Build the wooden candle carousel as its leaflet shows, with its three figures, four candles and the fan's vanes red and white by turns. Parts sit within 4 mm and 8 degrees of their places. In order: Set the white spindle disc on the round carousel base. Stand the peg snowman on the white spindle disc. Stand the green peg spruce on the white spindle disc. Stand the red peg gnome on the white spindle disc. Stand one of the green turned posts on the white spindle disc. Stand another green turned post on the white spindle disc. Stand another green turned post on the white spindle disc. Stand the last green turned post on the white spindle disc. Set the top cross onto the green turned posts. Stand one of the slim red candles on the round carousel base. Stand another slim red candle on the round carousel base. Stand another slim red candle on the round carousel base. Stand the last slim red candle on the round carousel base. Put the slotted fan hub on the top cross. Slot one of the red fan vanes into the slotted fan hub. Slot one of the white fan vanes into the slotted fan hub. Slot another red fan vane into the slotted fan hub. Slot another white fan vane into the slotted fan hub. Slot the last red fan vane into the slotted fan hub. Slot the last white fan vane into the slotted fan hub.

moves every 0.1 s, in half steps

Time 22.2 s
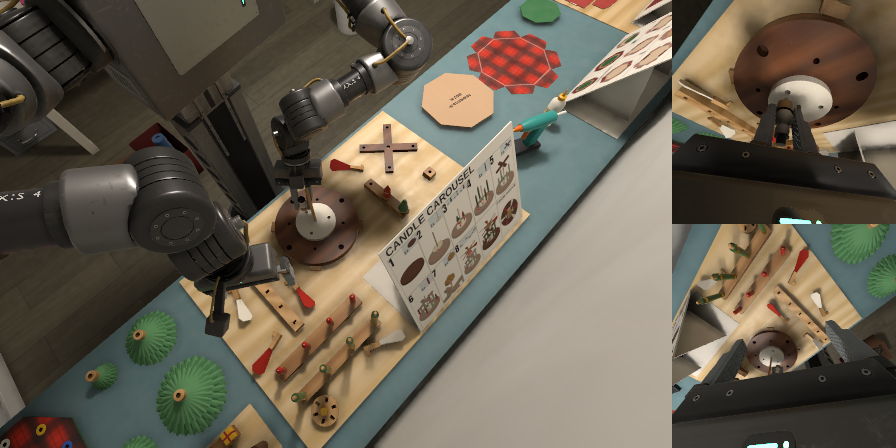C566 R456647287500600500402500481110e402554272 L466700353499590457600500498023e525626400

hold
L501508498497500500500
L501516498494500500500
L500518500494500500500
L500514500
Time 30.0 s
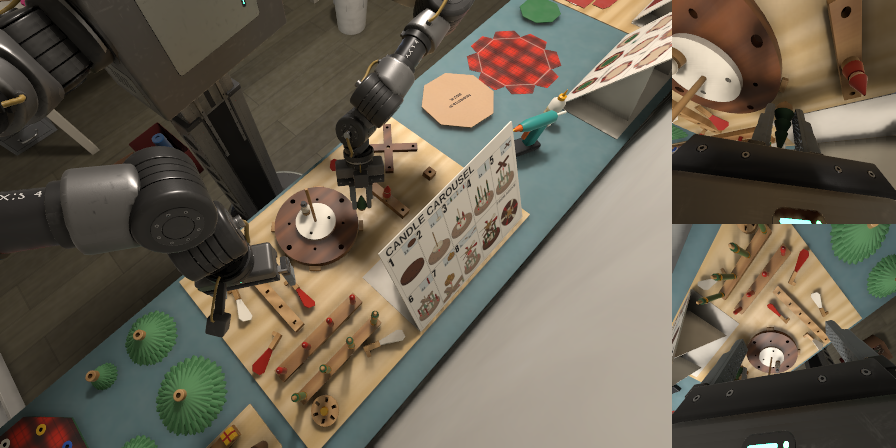C566 R456647287500600500402500481110e402554272 L501698351502591458600500504026e545615419

L413484489499540502500e480492459
L417484490499538502500
L431498492500530500500
L447512494500524500500
L470522498
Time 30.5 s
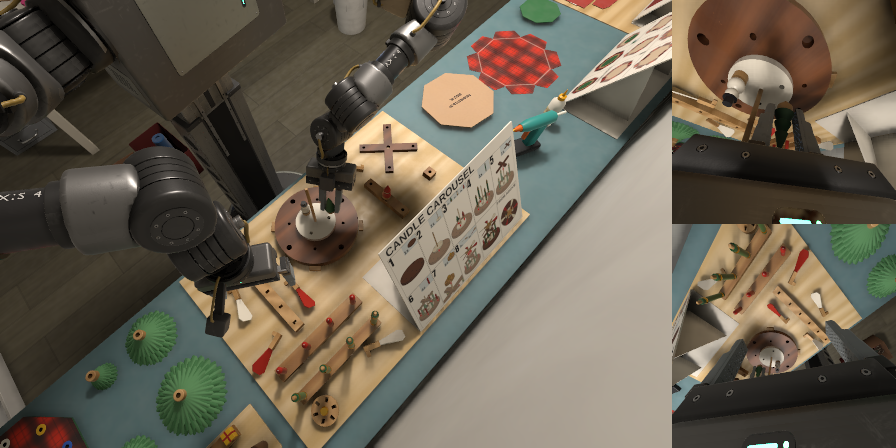C566 R456647287500600500402500481110e402554272 L483697349490591459597500477026e540615410

L490522499
L499516502
L502510501500500500500
hold
hold
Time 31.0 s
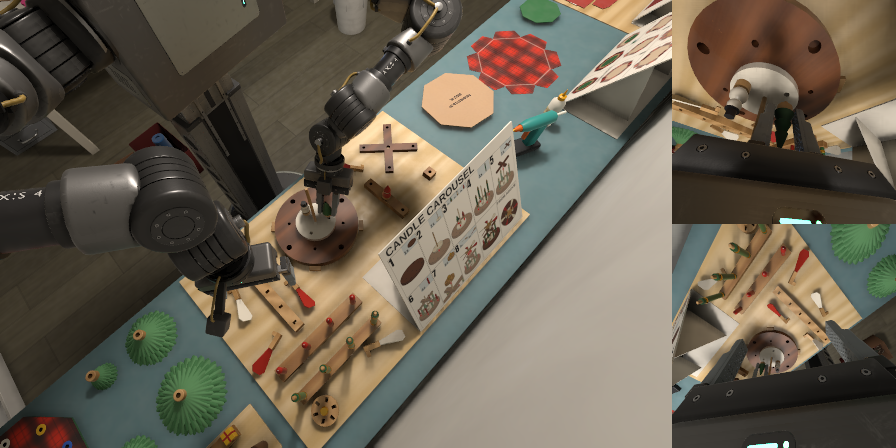C566 R456647287500600500402500481110e402554272 L481701349489590459596500473026e539618411

hold
hold
hold
L500508500502500501500
L500516500505500504500
L500518500
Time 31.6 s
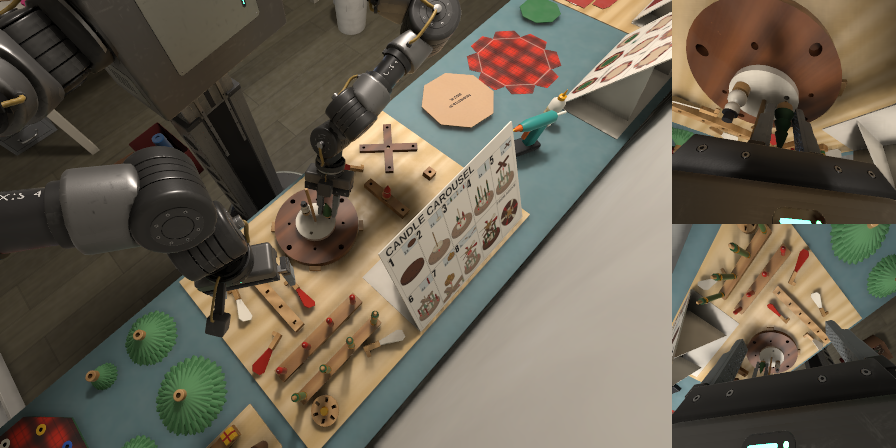C566 R456647287500600500402500481110e402554272 L481702349488591460596501473026e539619411

L500514500
L500512500
L500512500
L500514500
L500514500
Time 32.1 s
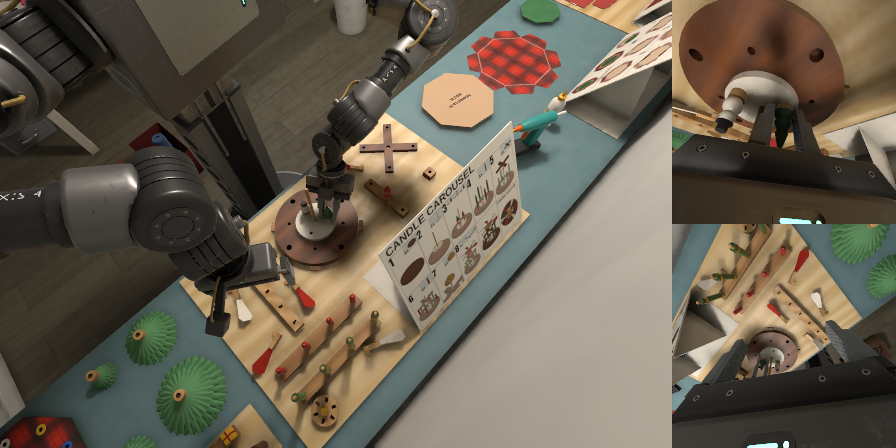C566 R456647287500600500402500481110e402554272 L481706349487591461596502473026e538621412

L500510500
hold
hold
L500500500501500498514
hold
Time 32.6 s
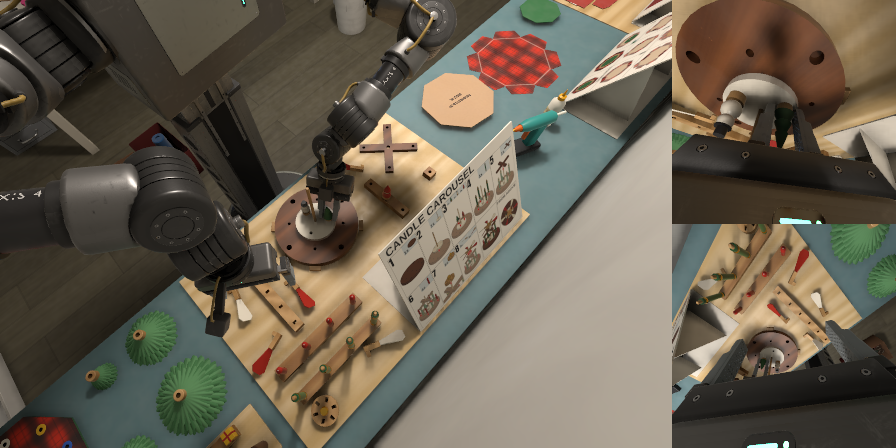C566 R456647287500600500402500481110e402554272 L481707349487591461596502473026e537622412

hold
hold
hold
hold
L500494503
L504470514e514474502
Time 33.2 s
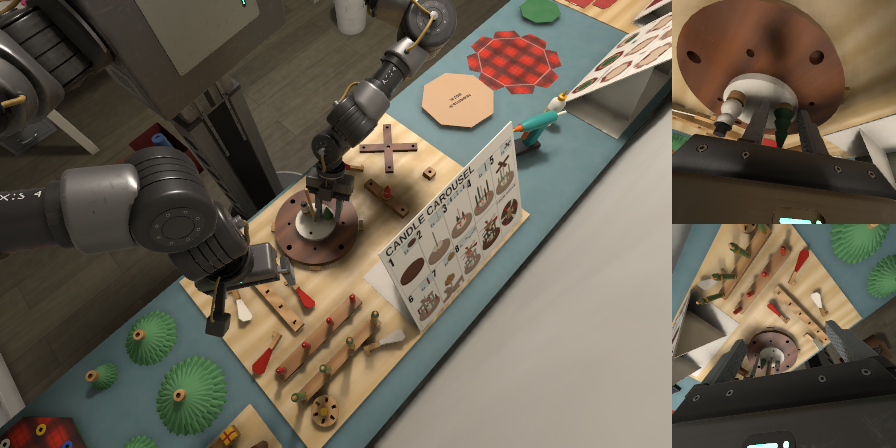C566 R456647287500600500402500481110e402554272 L481706349488591461596502473040e537622411

R503502505500502500494 L508444525e525458508
R521510528501510498500 L510430532e529446509
R543522555505520497490 L513428534500502500500e529444512
R557534572507526498500 L530434539505510497500e534434516
R563542577507528498493 L549440547510518495500e536430528
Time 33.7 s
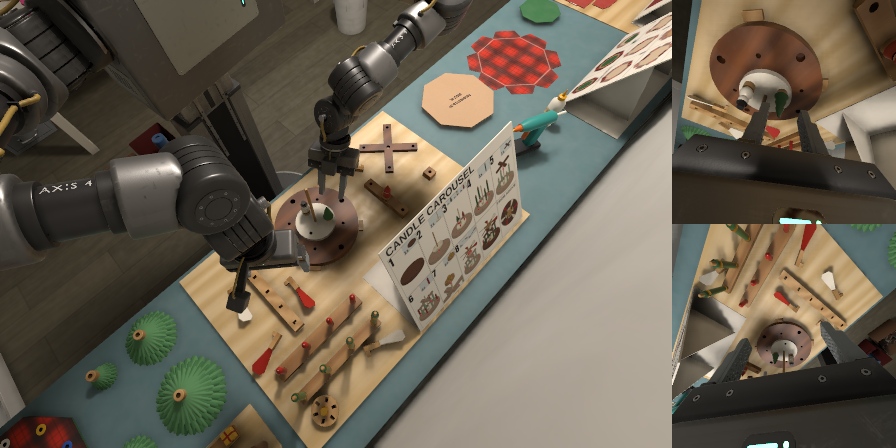C566 R463651296501600503400501493097e411557274 L485691357488592462596501470040e544609414

R563546580508528496500 L567446554513526490500e539424538
R563546580508530496492 L573448559515530489500e538422545
R562546581508530496500 L577448560516532487500
R561544580508528496493 L577450560516530487500
R562544579508528496500 L577450560518530489500
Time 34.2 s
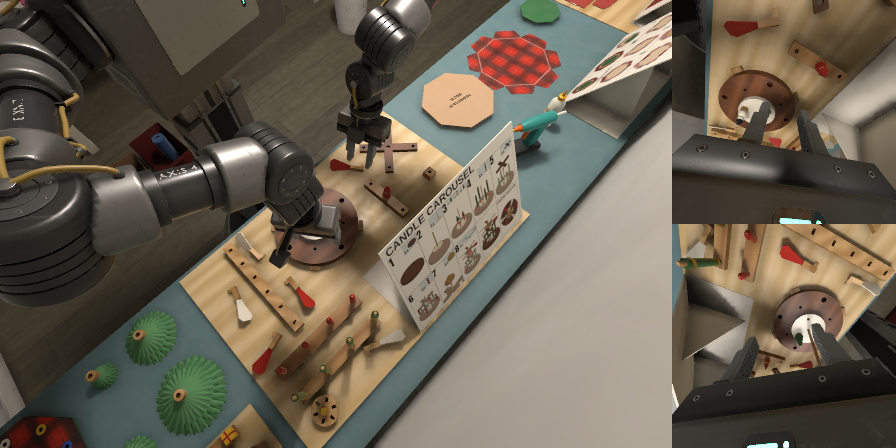C566 R481664318505599510402503521075e431567280 L505676373490597478584497446040e553590426

R563546580508530496493 L577448560518532489500
R563546580508530496500e567546541 L579448562518532489500
R563546580508530496493e563546543 L580448560516532487500
R563546580507530495500e562550550 L580448560516532487500
R562546579507530495493e556554548 L579446562516530487500
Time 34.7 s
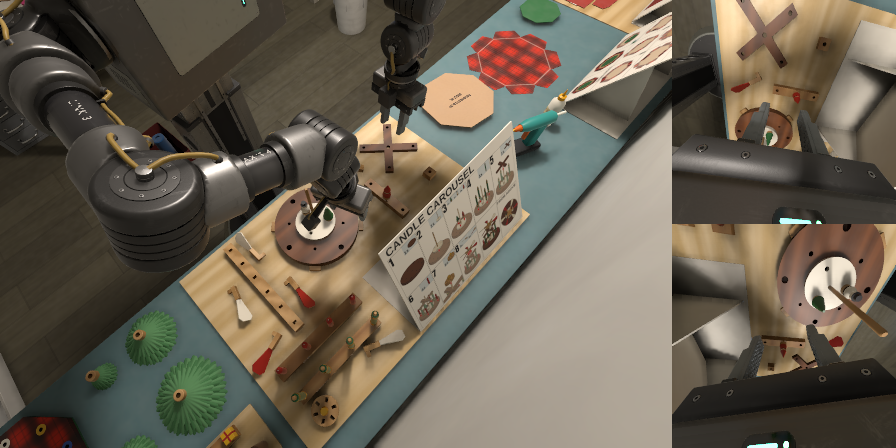C566 R496675337510599514410503544061e448579291 L523664386495600492568497426040e557574439

R562546579508528496500e554552554 L576444559513526490500e499428551
R563546580508528496492 L570446554511520493500e494424550
R563546577508528496500 L544466535507510495500
R562544576507528495496
R554544564505524497500 L502498501
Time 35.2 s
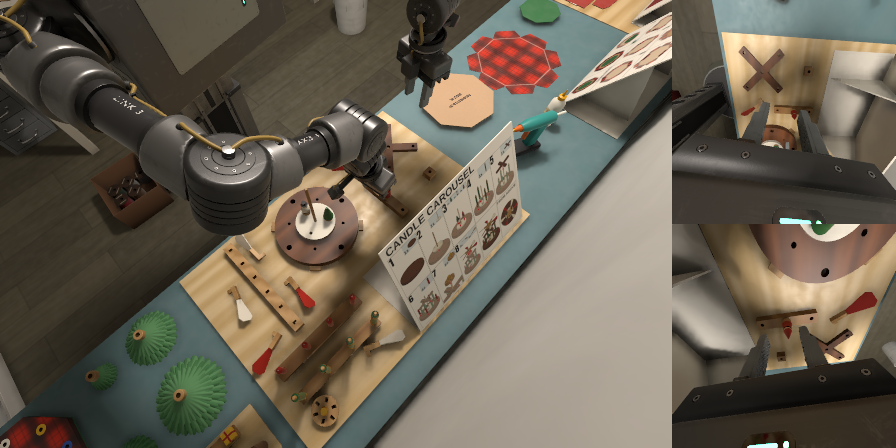C566 R513688359517597517426501567042e461593306 L536654397500600500557499418040e557561449

R542542549505520497500
R525534529
R511526515
R505518504
R502510501
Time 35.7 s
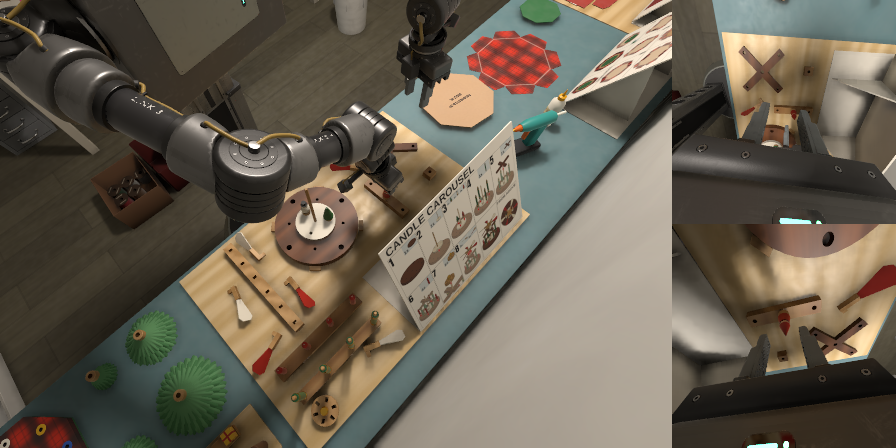C566 R518695364519597518430500572042e465601314 L536654397500600500557500418040e557561449

R500504500
hold
hold
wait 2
R502518501500502500500
R506536505
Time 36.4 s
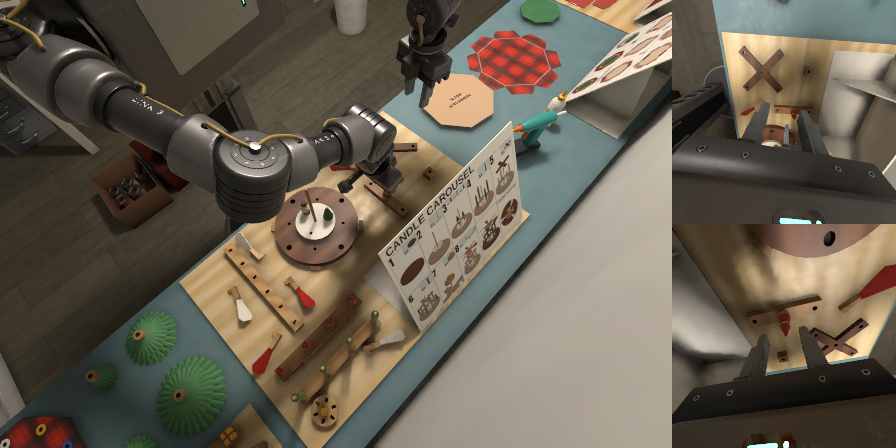C566 R518696364519597518430500572042e465602314 L536654397500600500557500418040e557561449

R508550509
R509550511
R508550509
R508546509
R506536505
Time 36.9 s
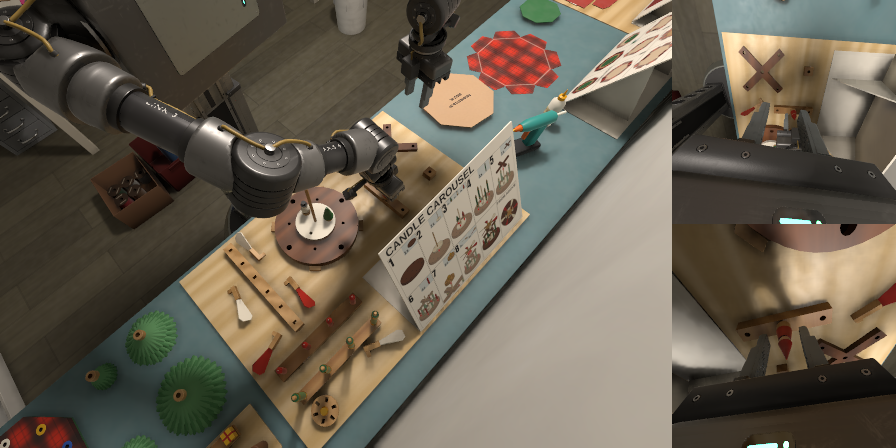C566 R520708366519597518431500572042e466611321 L536654397500600500557500418040e557561449

R503524505
R503512503
hold
hold
R500500500500500500460
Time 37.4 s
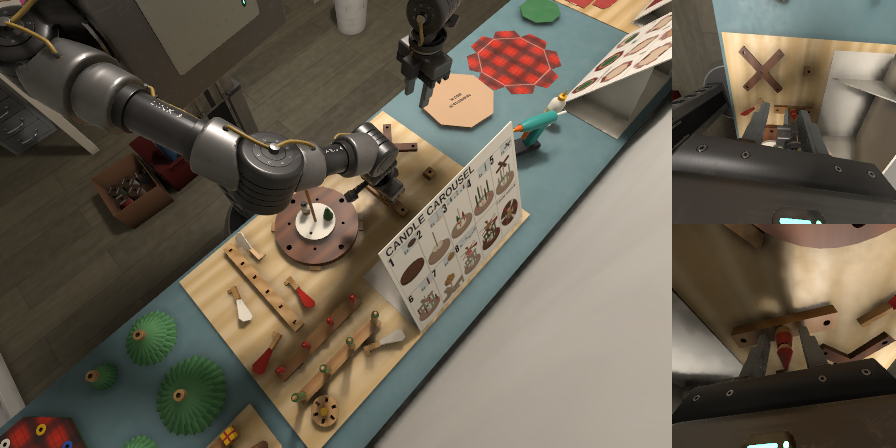C566 R521713367519597518431500572042e466613323 L536654397500600500557500418040e557561449

R500500500500500500460
R500500500500500500460
hold
hold
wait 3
R496468492
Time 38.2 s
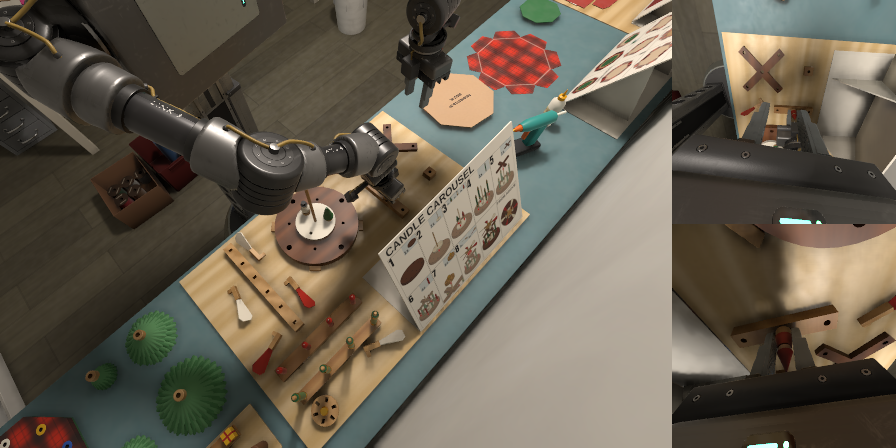C566 R521713367519597518431500572022e466613323 L536654397500600500557500418040e557561449

R493438481
R483430449
R474444423
R461450407
R448452409
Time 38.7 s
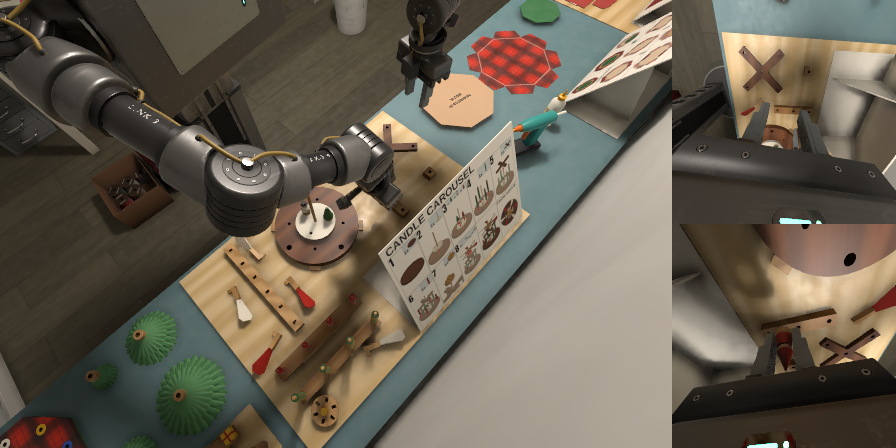C566 R516698354519597518431500572022e460602307 L536654397500600500557500418040e557561449

R435452419
R423456430
R413458439
R407462445
R401466456e422464434
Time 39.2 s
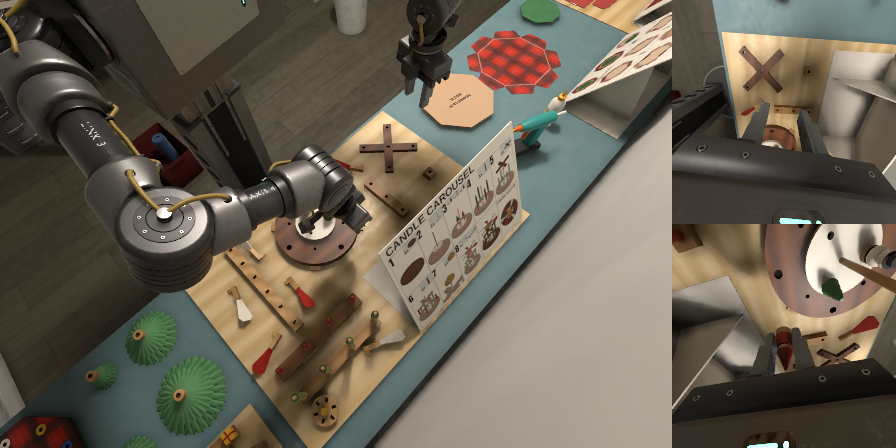C566 R499688337519596518431501572022e443593286 L536654397500600500557500418040e557561449

R394472468
R391484489
R393496506
R411530519
R438560524
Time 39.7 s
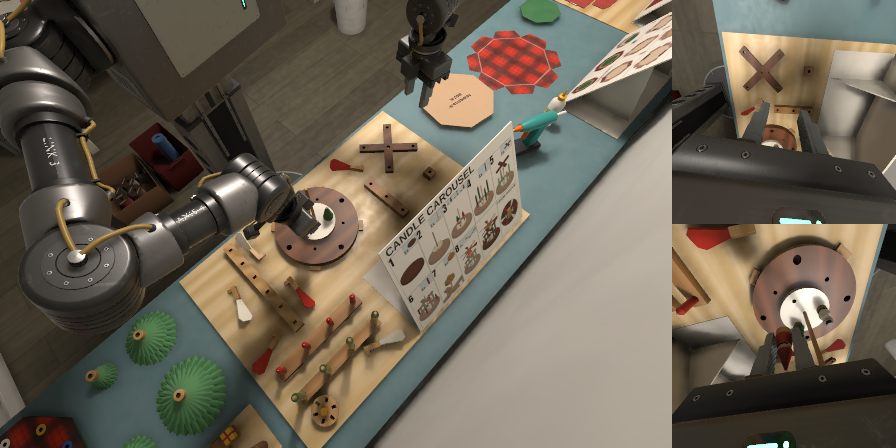C566 R471685333519596518431501572022e426591275 L536654397500600500557500418040e557562449

R473574519
R495570512
R503552505
R500534503
R500516500
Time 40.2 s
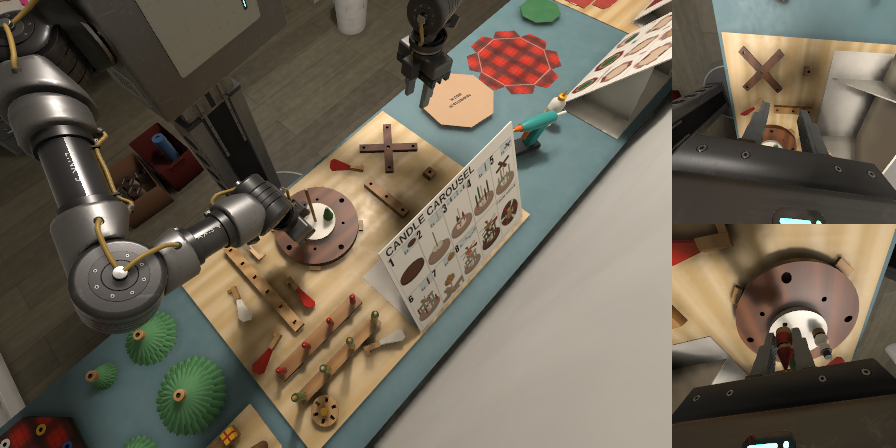C566 R467699336519597518431500572022e425604277 L536654397500600500557500418040e557562449

R500508500
hold
R500502500
hold
R500500500
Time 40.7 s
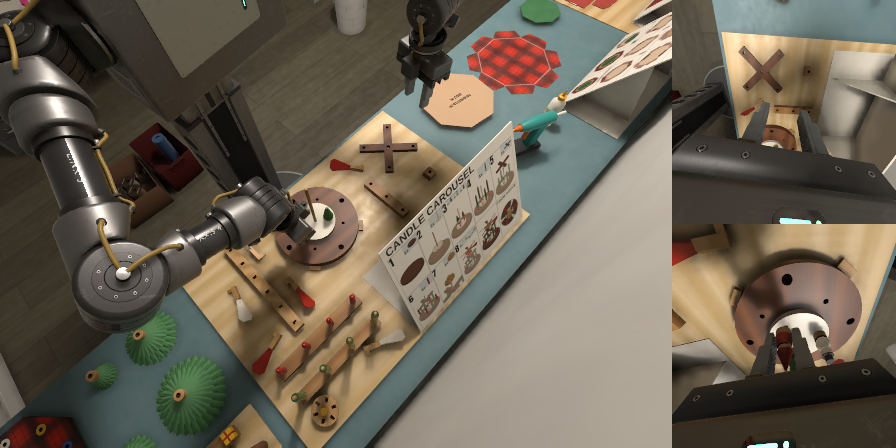C566 R467701336519597518431500572022e425605277 L536654397500600500557500418040e557562449

hold
hold
R505504507497502500500
R508508512
R510510513496500502500
R508512509496500502500
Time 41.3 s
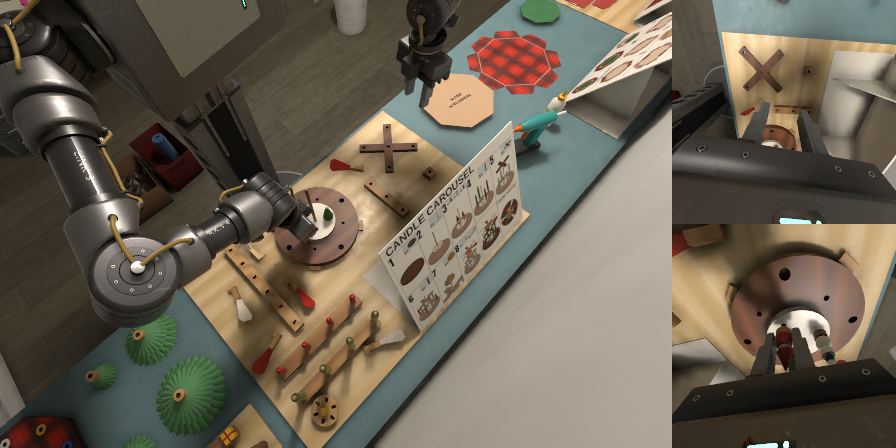C566 R469703338518597516431501573022e428606279 L536654397500600500557500418040e557562449

R503512505
R500512503
R500512500
R500512500500498500500
R500514500500496500500
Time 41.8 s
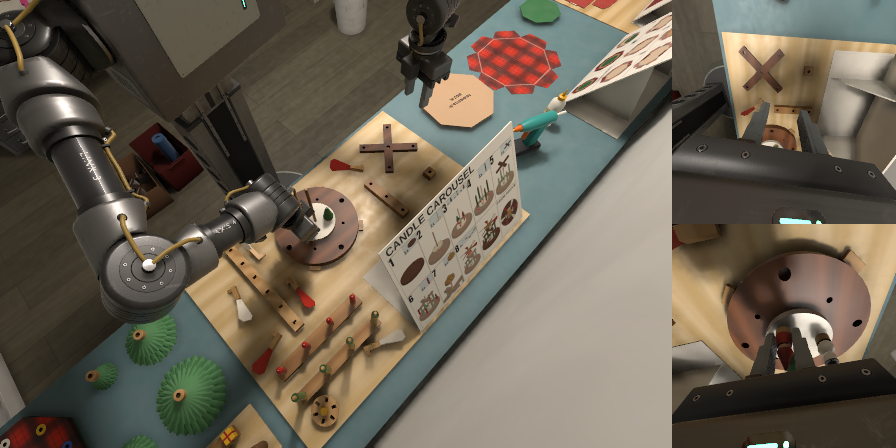C566 R469706339518597515431502572022e430609281 L536654397500600500557500418040e557562449

R501514498500494500500
R501510498
hold
hold
R500500500500500500514
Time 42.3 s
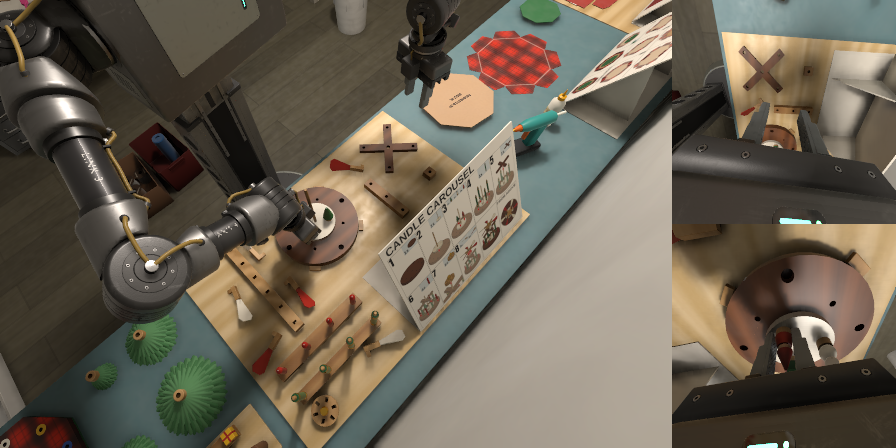C566 R470707339518597516429502571022e430610281 L536654397500600500557500418040e557562449

hold
hold
hold
R500494500
R495470496
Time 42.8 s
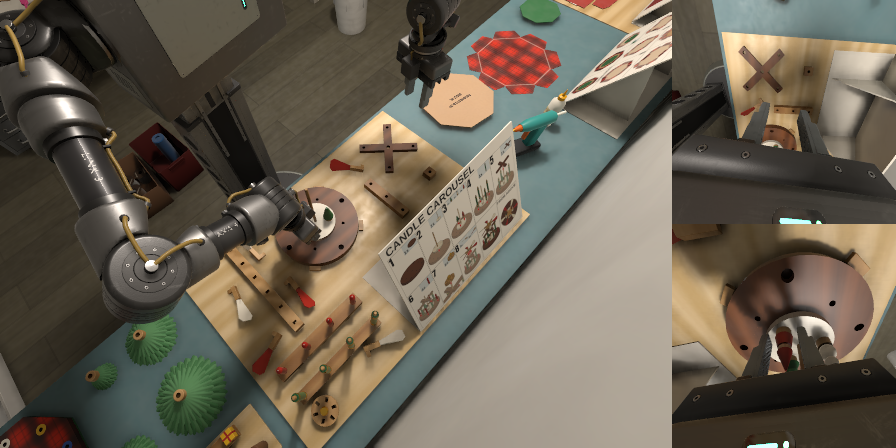C566 R470707339517597516429501571036e430610281 L536654397500600500557500418040e557562449

R489442491
R485426487
R490424484
R511440465497500503500
R534456445495500506500e505444497
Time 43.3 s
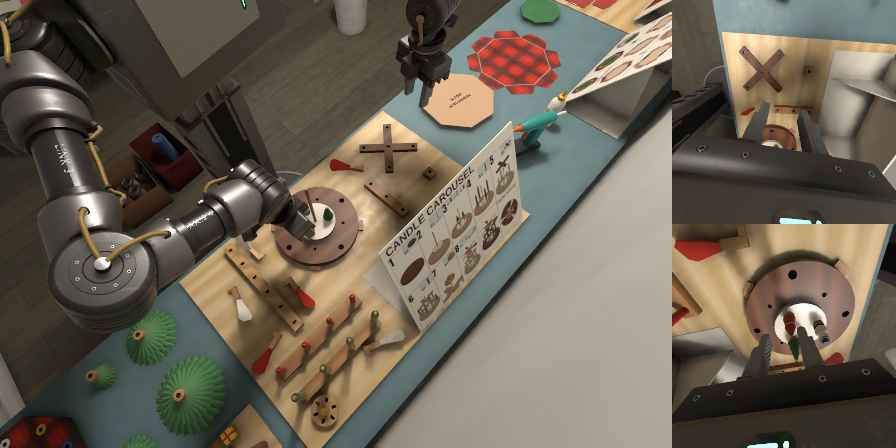C566 R469690333517598514429502571036e427597276 L536654397500600500557500418040e557562449

R552468429494500508500e510450501
R560472423494500508500e515454504
R563474420494502508500
R561474418494502508500
R561474418494502508500
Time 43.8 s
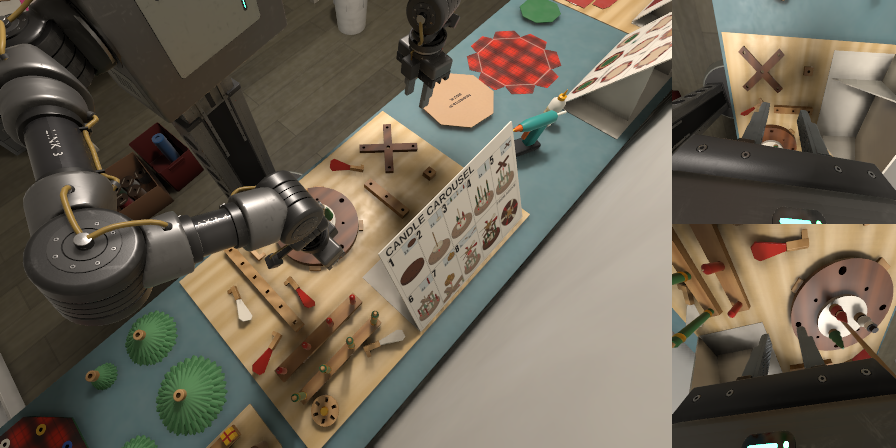C566 R484683312510599509430500571036e431586278 L536654397500600500557500418040e556562449

R563474420494500508503
R563474420492500506500
R562474421492502506500
R560474420491502508500
R560474420491502508500
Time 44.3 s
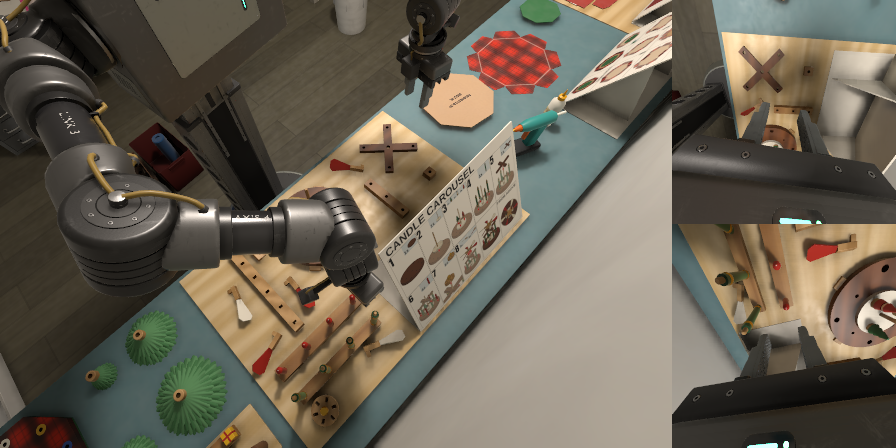C566 R499677294504600504430500572039e441581285 L536654397500600500557500418040e556562449

R556482427492500506500
R548494441493500505500
R528510464
R510520485
R500520497
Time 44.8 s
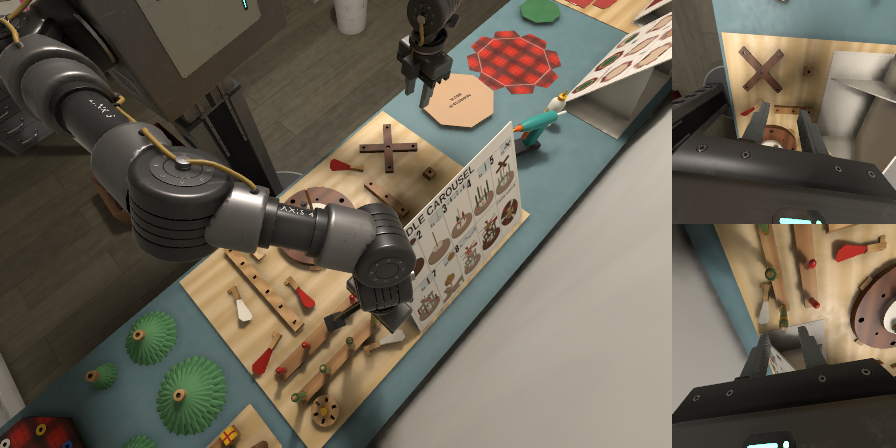C566 R508677282500600500431500572039e452583295 L536654397500600500557500418040e556562449

R498510499
hold
R500502500
hold
hold
hold
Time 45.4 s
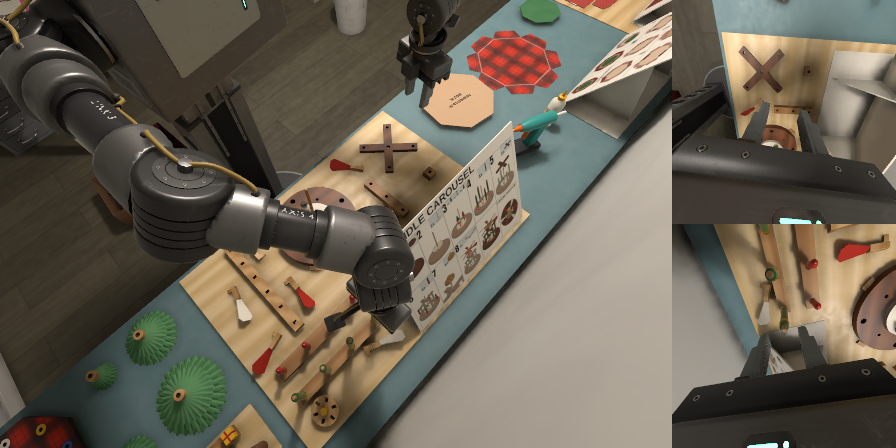C566 R508678282500600500431501572039e452584295 L536654397500600500557500418040e556562449

R500518500
R500536500
R499552502
R500554500
R500556500
